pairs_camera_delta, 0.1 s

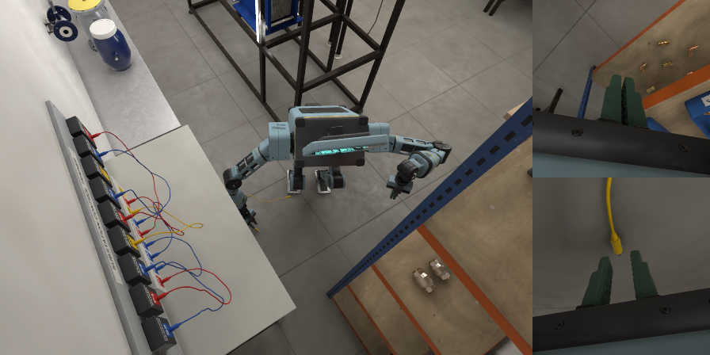R -82 324 2175, 41 62 67, 50 -77 41, 24. L 649 97 1634, -2 65 76, 92 31 -24, 3. Base. Camera 2128, -1 -47 -88

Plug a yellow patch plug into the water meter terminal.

R: position x=-3 y=+12 z=-2 rotation rx=-0.3 ry=+0.7 rz=+0.1 | L: position x=+0 y=+0 z=+0 grip=+3 | base forward=+0 left=+0 turn_left=+0.0
